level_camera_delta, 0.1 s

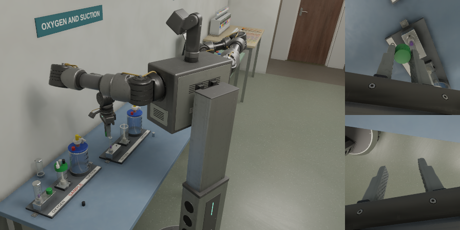R 195 769 1788, 0 100 0, 0 0 100, 52. L -302 860 1422, 0 100 0, -46 0 89, 26. Base. Camera 1052, 3 46 89, 100 -6 0

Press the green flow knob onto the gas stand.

R500500500 L517508559500498500475 B500500500
